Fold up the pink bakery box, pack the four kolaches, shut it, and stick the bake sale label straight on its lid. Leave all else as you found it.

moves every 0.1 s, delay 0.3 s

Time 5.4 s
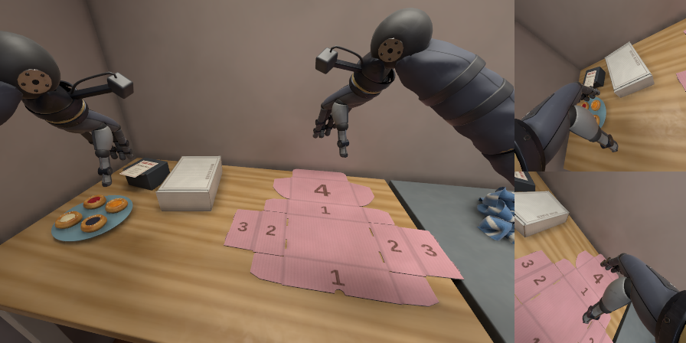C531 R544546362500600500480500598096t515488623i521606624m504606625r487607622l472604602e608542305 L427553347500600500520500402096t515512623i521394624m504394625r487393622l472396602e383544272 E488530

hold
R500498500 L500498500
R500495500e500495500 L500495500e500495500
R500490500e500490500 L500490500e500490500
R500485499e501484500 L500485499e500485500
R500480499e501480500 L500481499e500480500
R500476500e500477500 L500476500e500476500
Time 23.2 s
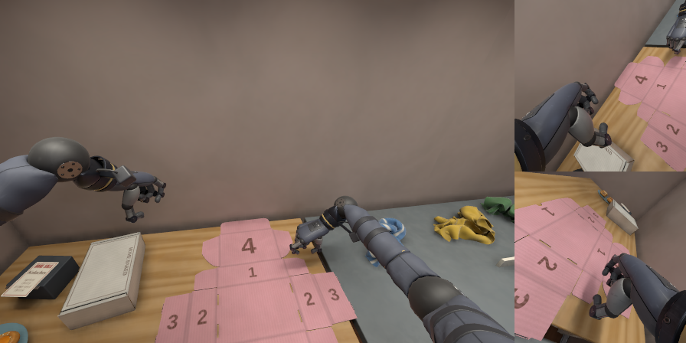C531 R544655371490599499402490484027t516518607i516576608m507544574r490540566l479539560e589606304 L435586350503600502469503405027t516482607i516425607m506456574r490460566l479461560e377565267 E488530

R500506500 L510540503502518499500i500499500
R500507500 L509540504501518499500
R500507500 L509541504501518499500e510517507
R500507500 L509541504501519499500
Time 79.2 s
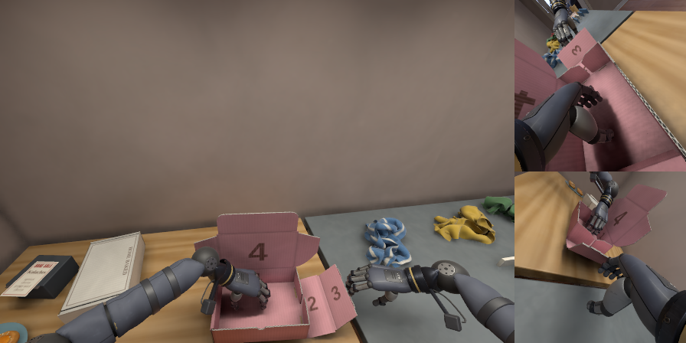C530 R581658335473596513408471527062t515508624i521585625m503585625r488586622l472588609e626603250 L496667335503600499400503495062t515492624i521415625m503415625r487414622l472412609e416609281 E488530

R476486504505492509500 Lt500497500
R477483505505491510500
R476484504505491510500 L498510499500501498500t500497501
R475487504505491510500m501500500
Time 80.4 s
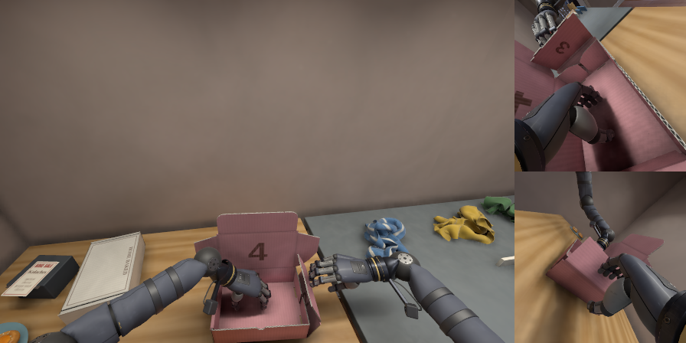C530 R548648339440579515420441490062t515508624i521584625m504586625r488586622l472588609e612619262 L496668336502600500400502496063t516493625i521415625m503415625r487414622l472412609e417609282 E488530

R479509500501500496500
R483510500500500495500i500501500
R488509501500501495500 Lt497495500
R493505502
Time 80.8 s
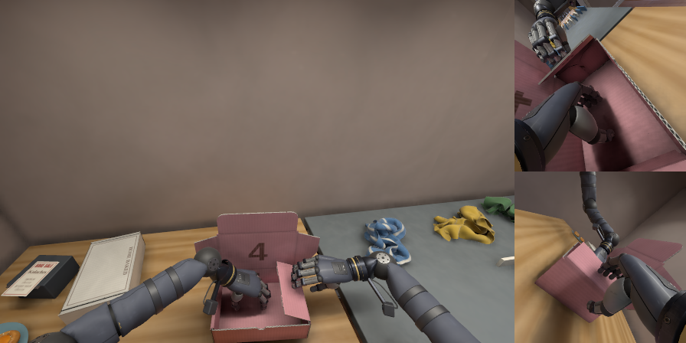C530 R536650339438577514422440485063t515508624i521585625m504586625r488586622l472588609e606623265 L496668336502600500400502496063t516493624i521415625m503415625r487414622l472412609e417609282 E488530

hold
Ri500499500
hold
R500503501500500499500t500505500m500496500r500496500l500497500
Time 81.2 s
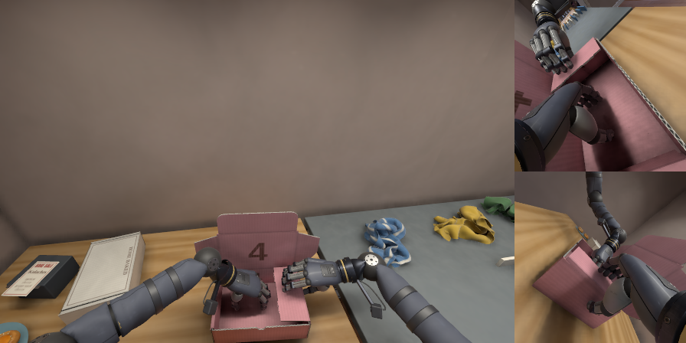C530 R531653339443581515418445485063t515508624i521587625m504586625r488586622l472588609e605623266 L496668336502600500400502496063t516492624i521415625m503415625r487414622l472412609e417609282 E488530

R498505499502501495500t500513500m500488500r500488500l500489500 Lt497494501
R496508497505502491500t500513500m500488500r500488500l500489500
R497508497506502489500t501506500i500496500m500499500r500498500l500498499
R497508499506503489500t502506500i500496500 Lt497494500
R498508501507503490500t503505500l500504500
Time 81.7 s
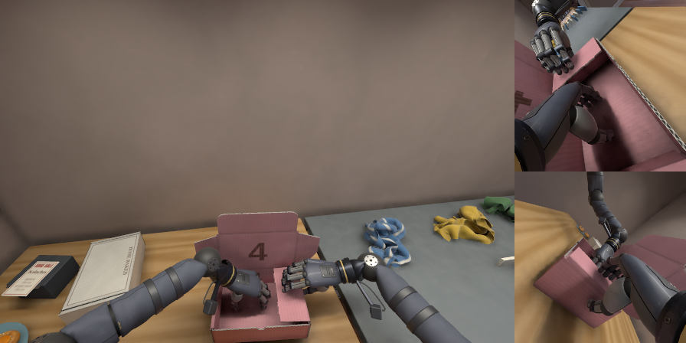C530 R531653339445582516416447485057t515512624i521586625m504582625r488581622l472583610e605623266 L496668336502600500400502495063t515493624i521415625m503415625r487414622l472412609e417609282 E488530

R499508502508503491500t503507499i500495500m500498499r500499500l500499500e508494496
R500508502508503492500l500497500
R501508502508503492500t501506500i500495500m500497500r500497500 Lt497494500
R501508503509503494500i500495500m500498500r500497500l500498500
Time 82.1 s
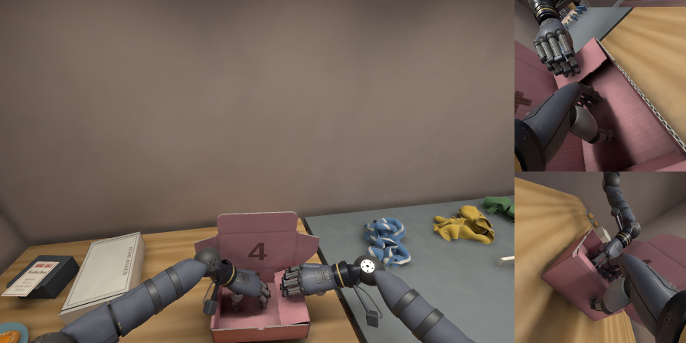C530 R531656338460588527409463484051t514516624i521583625m504581625r488578622l472581609e608621264 L496668336502600500400502495063t515492625i521415625m503415625r487414622l472412609e417609282 E488530

R501507503509503495500t500504500i500495500m500498500l500498500 Lt497494499
R502506503509503496500t500504500i500495500m500497500r500497500l500497500
R503506502509502496500t500504500m500497500l500497500
R503506503509502497500t500505499i500495500m500497500r500497500l500497500 Lt497494500
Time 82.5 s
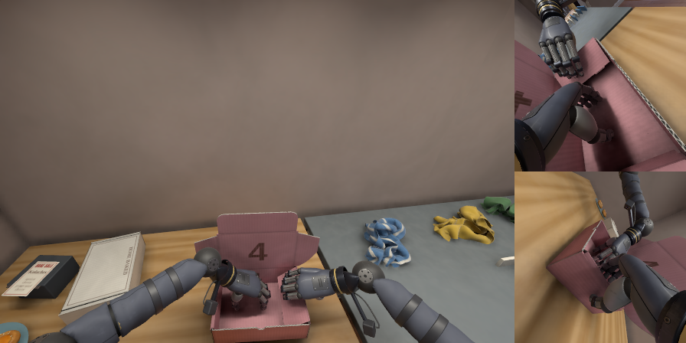C530 R532659339471587540404475484043t515521624i521580625m504578625r488575622l472578609e611619261 L496668336502600500400502495062t515492625i521415625m503415625r487414622l472412609e417609282 E488530

R503506503509502498500t500507499i500494500m500497500r500497500l500497500
R503505503509501499500t500507499i500493499m500496500
R502504503508501499500t500507499i499493499m500496500r500498500l500497500
R502504503507501499500t500507499i499492499m500496500r500497500l500497500 Lt497494501
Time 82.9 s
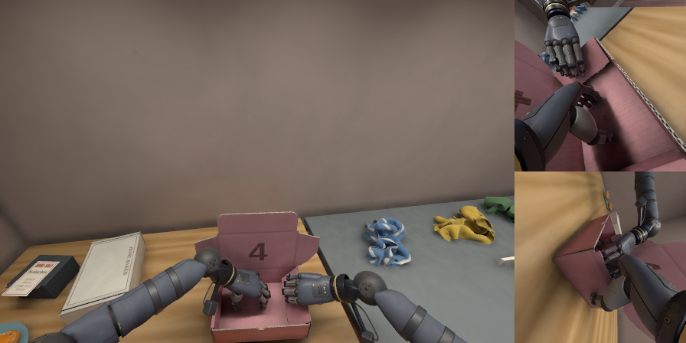C530 R533660339477583551403482485037t516524624i521577625m504575625r488573622l472575609e612619257 L496668336502600500400502495062t515492624i521415625m503415625r487414622l472412609e417609282 E488530

R502503503507501500500t500507498i499491499m500496499r500497500l500497500
R502504503507500500500t500508498i500491499m500496499r500497500l501497500
R502504503506500500500t501509498i500489498m500496499r500497500
R502507504502502498500t501509498i500489498l500498500
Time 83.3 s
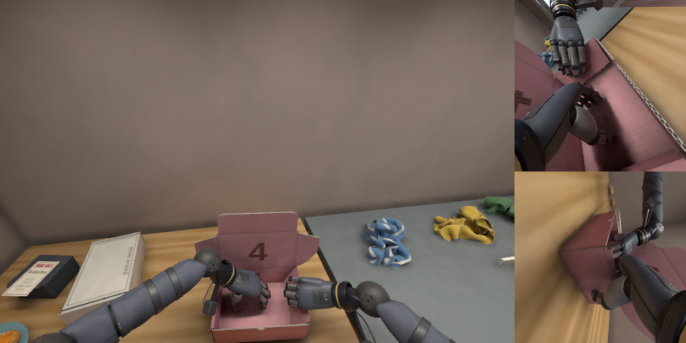C530 R534661340479576562402486484025t516532623i521573625m504570625r488569622l472571609e612620253 L496668336502600500400502495062t515492624i521415625m503415625r487414622l472412609e417609282 E488530

R500510505497504496500t501510497i500488497m500495499l500498500
R499514505494505493500t502510497i500487498m500495499r500499500
R499517506492506492500t503512496m500495499
R499519506492505494500t503513496r500499500l500499500
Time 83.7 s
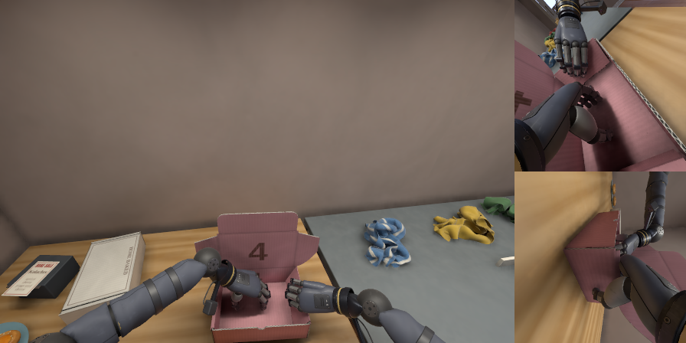C530 R534662340480571568402488484020t515535622i521572625m504568625r488565622l473568609e612621250 L496668336502600500400502495062t515492624i521415625m503415625r487414622l472412609e417609282 E488530

R499519505495503496500t504515495i499492498m500496499r500498500l500498500 Lt499494500
R500518504497501498500t503516494i499492497m500496499r500498500
R500519503t504517494i500492498r500498500l500498500
Rt505518493i500492498m500497499
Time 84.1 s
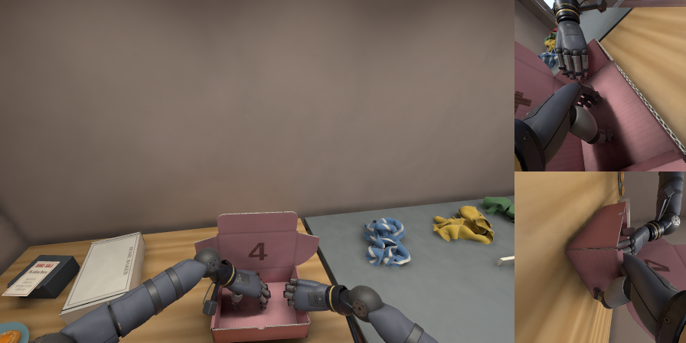C530 R534665342491576564400495492014t514536622i521565625m504564624r488564622l473566609e609624253 L496668336502600500400502495062t514492624i521415625m503415625r487414622l472412609e417609283 E488530

Rt505519493 Lt500495500
R499518504t506521492i500493497m500497499r500498500l500499500 Lt501495500
Rt506521492
Rt506522491i500493498m501497500
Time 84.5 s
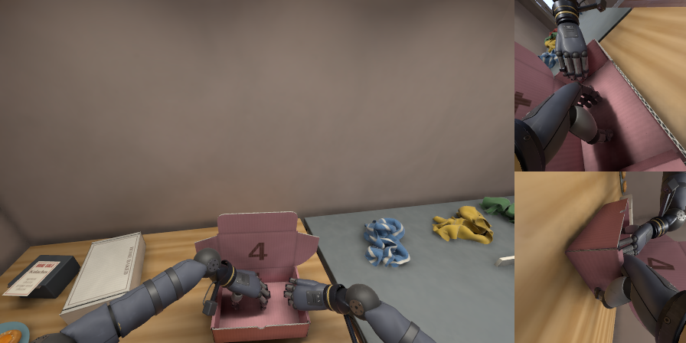C530 R535666342494579561400497495007t512537621i521559623m504560623r488562622l472564609e608624254 L496668336502600501400502496062t513492624i521415625m503415625r487414622l472412609e417609283 E488530

Rt506523491 Lt502495501
R499518504t506523490
R499520504t506519493i500496499m500499500
R499521504t505513495i500499499m500501500
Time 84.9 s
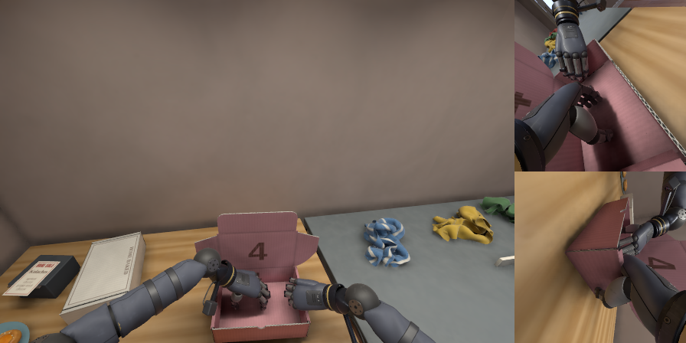C530 R535666342495579561400497495005t512538621i521557623m504559623r488560622l472563609e607625254 L496668336502600501400502496062t513492624i521415625m503415625r487414622l472412609e417609283 E488530

R499523504t505509497i500501500m500502500 Lt503495500
Rt504506499i500503501m500503501
Rt504506499i500503501
hold
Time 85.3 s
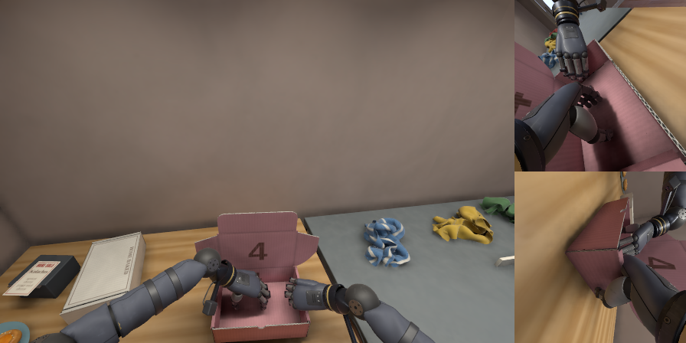C530 R535666342495579561400497496005t512538622i521557623m505559623r488560622l472563609e607625254 L496668337502600501400502496062t513491625i521415625m503415625r487414622l472412609e417609283 E488530

Rt504507498
Rt504508498 Lt503496501
Rt504510498i500499500
Rt504511497m500499500
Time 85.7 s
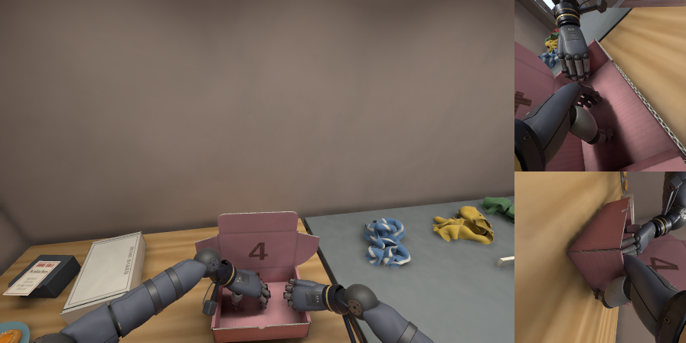C530 R534668342495580560400497495011t512535623i521560624m505561624r488560622l472563609e607625254 L496668336502600501400502496061t514491624i521415625m503415625r487414622l472412609e417609283 E488530

R501503504499500500500t504513496i500497499m500498499r500499500l500498500 L500503504499500500500t504497500
Rm500497499r500498500
R499504505l500498500
Rt502510497i500498500r500497499
Lt499498500
R499505500501499501500t502508498i500499500m500499500l500499500 Lt499498500
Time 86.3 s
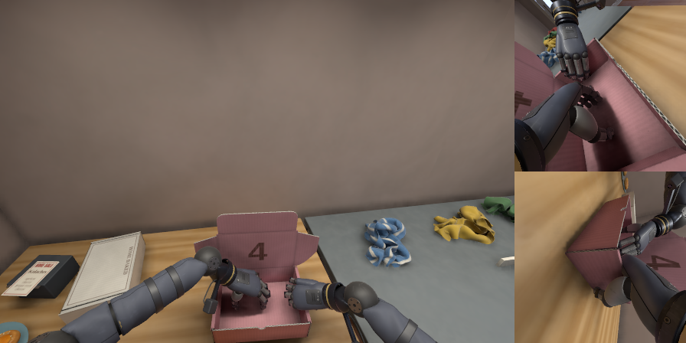C530 R535667341496581558400498496007t513537623i521559624m505560624r488560622l472562609e607625254 L496668336501600500400501496060t517490625i521415625m503415625r487414622l472412609e417609283 E488530

R499512500503498501500t501505499i500501501m499500501r500498499 L501507499500500498500t499498500
R499521499504497501500t501503500i500503501m499501501 L500512497500499497500t498498500
R499523499503497501500t501502500r500499500 L499513497t498497500
Rt501502499i500503500m500502500
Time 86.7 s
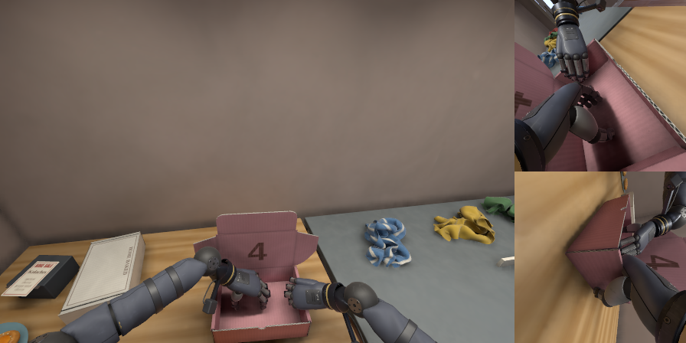C530 R535667341495581559400497496006t514537623i521558624m505559624r488559622l472560609e607624253 L496668336502600500400502496061t517491625i521415625m503415625r487414622l472412609e417609282 E488530

Rt501498500i500501501m500502501r500505500l500504500
Rt502498500
R502521500r500504500 Lt502497501
Rt502500500
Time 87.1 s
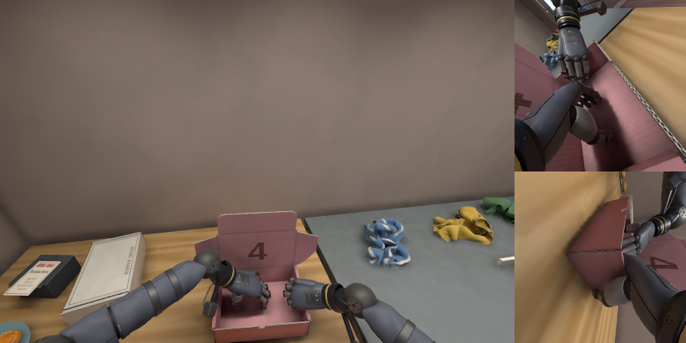C530 R534668343493580560400496494012t513533624i521561625m504560625r488557621l472560609e608625256 L497669336503600501400503495062t513492624i521415625m503415625r487414622l472412609e418610283 E488530

hold
R501503504499500500500 L501503504499500500500t503497501
Rt501502500i501502501
Rt500501500i501501500 Lt502499500
